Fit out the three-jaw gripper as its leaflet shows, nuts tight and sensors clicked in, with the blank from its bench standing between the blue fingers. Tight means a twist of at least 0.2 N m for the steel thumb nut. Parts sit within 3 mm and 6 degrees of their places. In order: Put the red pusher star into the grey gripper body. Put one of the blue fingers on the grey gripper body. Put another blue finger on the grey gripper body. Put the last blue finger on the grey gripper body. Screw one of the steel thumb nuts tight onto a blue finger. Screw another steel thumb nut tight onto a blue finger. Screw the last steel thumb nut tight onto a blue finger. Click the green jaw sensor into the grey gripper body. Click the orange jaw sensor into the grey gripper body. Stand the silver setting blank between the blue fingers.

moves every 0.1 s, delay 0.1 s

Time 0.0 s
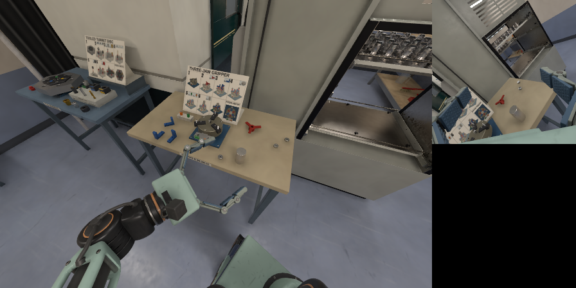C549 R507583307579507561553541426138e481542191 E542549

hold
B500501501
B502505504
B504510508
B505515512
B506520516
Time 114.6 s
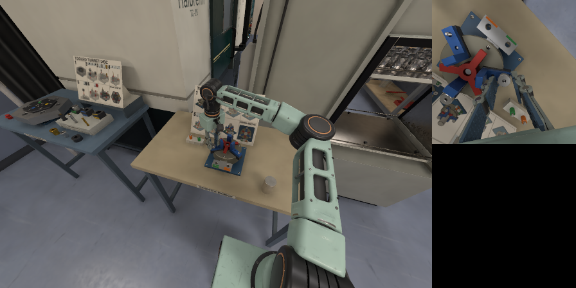C547 R495634380500600500422500438032e570576335 E517547

hold
R500501500500501500468
R500502500500505500500
R500502500500525500500
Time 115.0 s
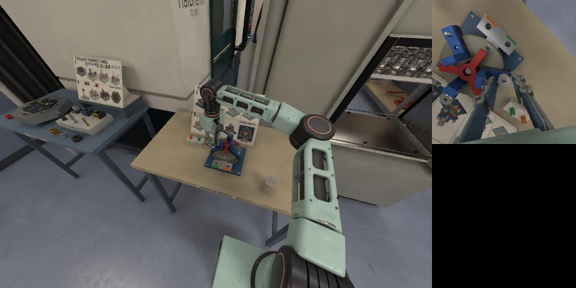C547 R495634380500600500421500439029e570576335 E517547

R500501500500547500500
R500501500500557500500e500492498
R500500500500559500500
R500500500500559500500e499493499
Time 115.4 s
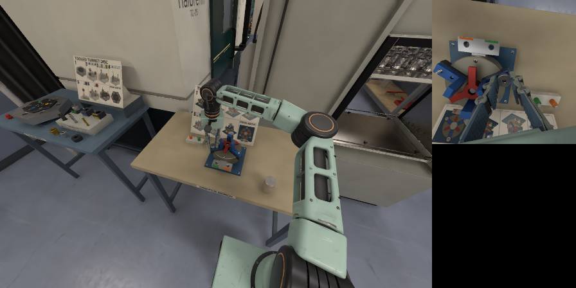C547 R495634380500600500400500504025e570573335 E517547

R500500500500559500500
R501500500500559500500e499492498
R501500500500559500500
R501500500500559500500
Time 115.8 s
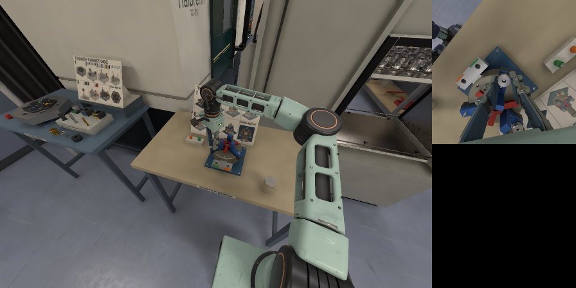C547 R495634380500600500441500581025e570569334 E517547

R501500500500558499500e498490498
R501500500500559499500
R501500499500559500500
R501500499500559500500e498488496
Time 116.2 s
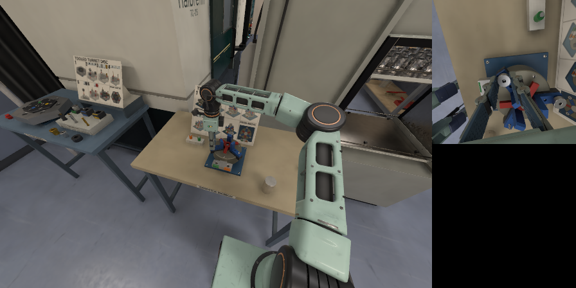C547 R495635380500600500526500597025e569565333 E517547

R501500499500559500500
R501500499500558499500
R500500499499559499500e495487496
R500499499499560500500
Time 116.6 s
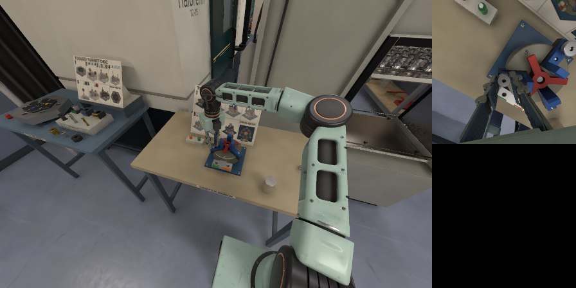C547 R495634381500600500592500540025e568559331 E517547

R500499499500558500500
R500499499500559499500e494486495
R500499499500559499500
R500499499500559500500
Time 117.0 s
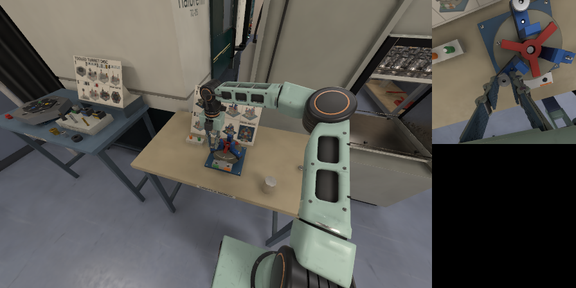C547 R495635380500600500589500454025e565553329 E517547

R501499500500559500500
R501499500500560499500e491486494
R501499500500557499500
R500499499500534500500
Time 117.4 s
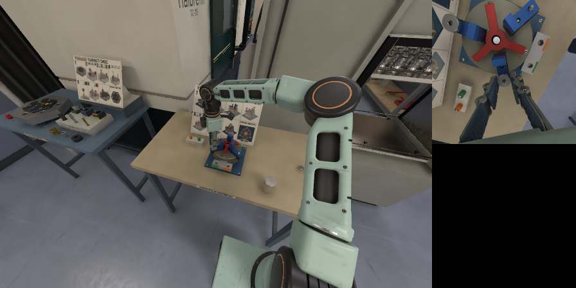C547 R495635380500600500520500402026e561546326 E517547

R500499499500512501500
hold
R500499499500501500500
hold
hold
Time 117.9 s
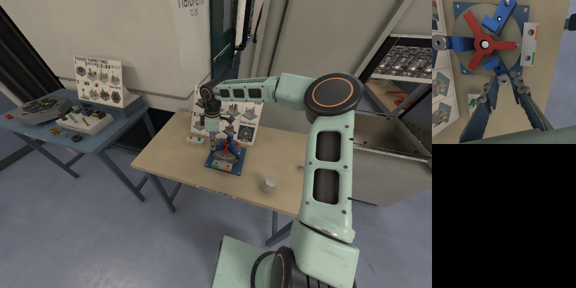C547 R495635380500600500500500400026e560544325 E517547

R500499499500500500510
R500499499500500500507
hold
hold
R500500501
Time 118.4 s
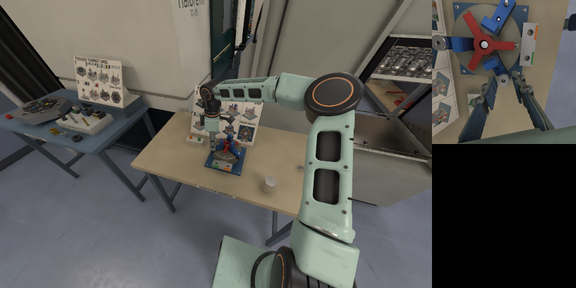C547 R495634380500600500500500400033e560544325 E517547

R500494501
R501487500
R503478499500498500500
R508472499500495500500
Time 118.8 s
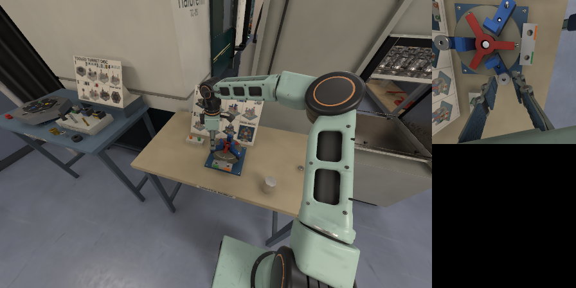C547 R495632380500600500500500400033e560543324 E517547

R521475498500486500500
R536483496500476500500e529497487
R551491494499466500500e541503484
R560498492499460500500e546507481
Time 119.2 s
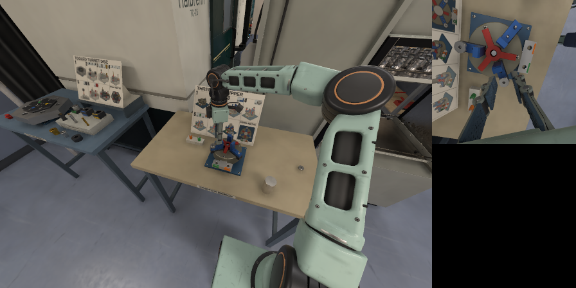C547 R504621379500600501521501402033e568539319 E517547

R563502492500457500500e547510479
R562503492500457500500e545513478
R563507492499457499500e543517478
R561512492499458499500e539520479
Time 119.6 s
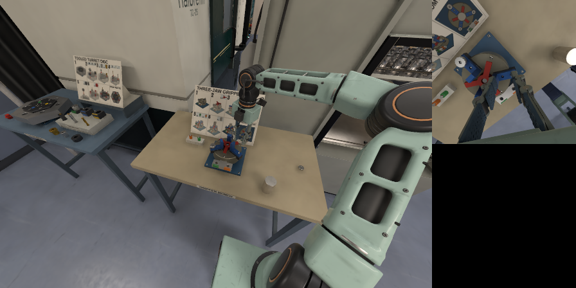C547 R531621376499600501575501434033e589543309 E517547

R561516492499458499500e538523477
R561517493500458500500e536525476
R560517493500458500500e532525476
R561517492500458499500e528525476
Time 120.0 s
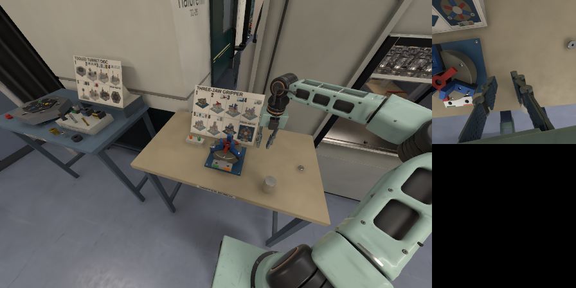C547 R558627373499600500600501492033e606553298 E517547

R561518492500458499500e525525476
R560517493500459499500e521524478
R561517493500458499500
R561517493500458499500
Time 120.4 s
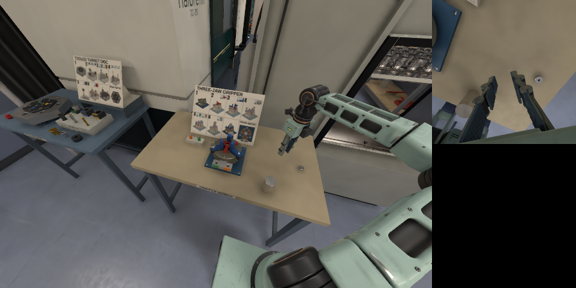C547 R585635370500600500585500552033e618564287 E517547

R561517493500458499500
R560518493500459500500e511522484
R554518493500463500500e509521488
R545518494500469499500e506517491
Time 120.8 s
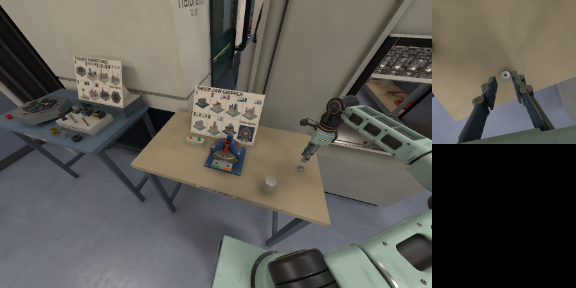C547 R609641367500600500545500589033e624574279 E517547

R529515496500479498500
R514511499500489499500
R506505500
R501502500500499499500
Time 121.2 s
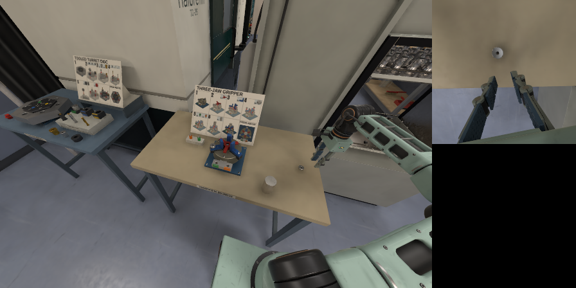C547 R626649365499600500506500600033e626579277 E517547

R500500500
hold
R499500500500500500511
R493502500
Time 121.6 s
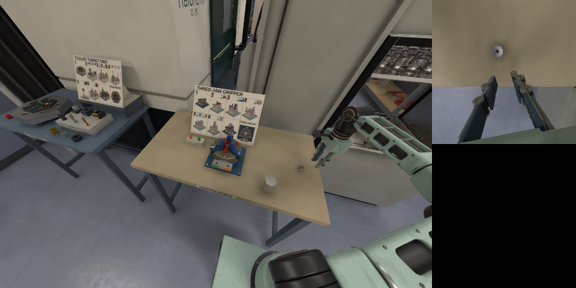C547 R627649365500600500505500600033e626579277 E517547

R486505501
R477509501
R471513501
R474517501501500500500e501509502
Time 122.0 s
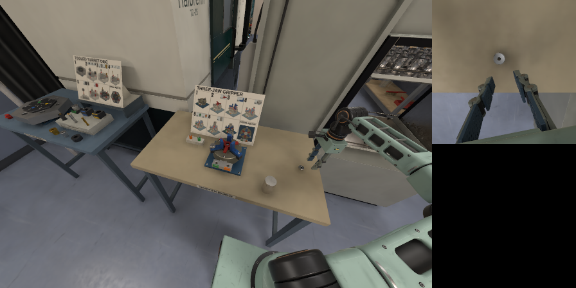C547 R621652365500600500505500600044e626580277 E517547

R482519501e501512503
R491516500
R497512500
R500506500
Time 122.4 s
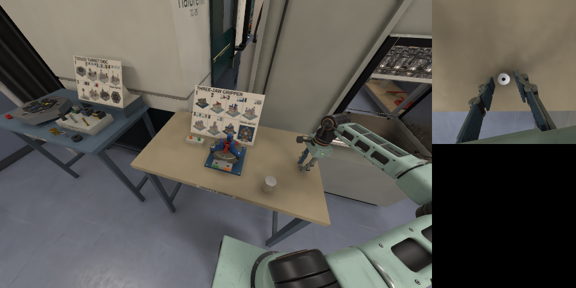C547 R613659365500600500505499600044e626583278 E517547

hold
hold
R500500500500500500460
R500500500500500500460
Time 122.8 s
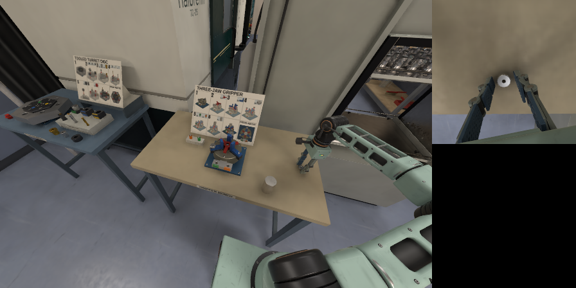C547 R613661365500600501505499600044e626584278 E517547

R500500500500500500460
R500500500500500500467
hold
hold
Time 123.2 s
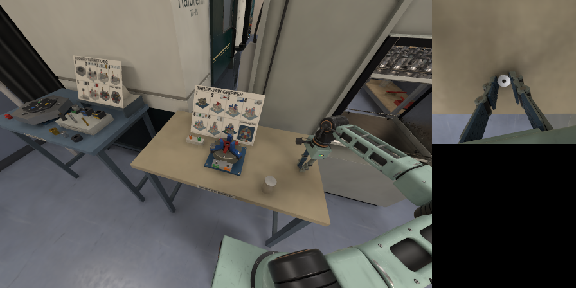C547 R613661365500600501505499600026e626584278 E517547

R500499500
R500494500
R499488500500499500500
R492480500500494500500
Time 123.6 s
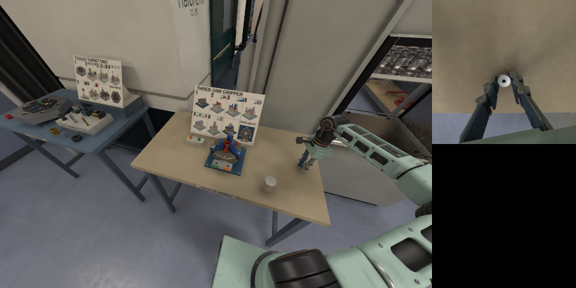C547 R612659365500600501504499600026e626583278 E517547

R482475501500487500500
R467475502499476500500e496490508
R455477503499466500500e494492514
R446479504499460500500e492493519
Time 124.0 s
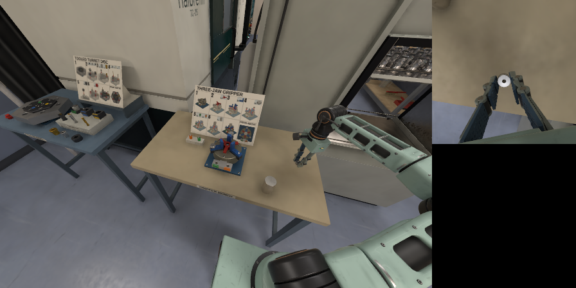C547 R602649366500600501476499597026e625579279 E517547

R443480503500458500500e490494523
R442481503500457500500e489495524
R443481503499457501500
R442481504499456501500
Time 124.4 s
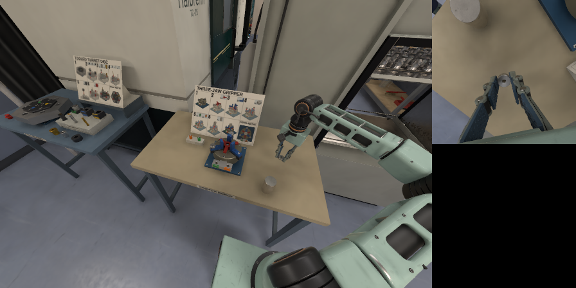C547 R576640367501600501422500563026e621576288 E517547

R443482504500457500500
R442481504500457500500e478497533
R442481504500457501500e476500534
R445483503499459501500e473497533
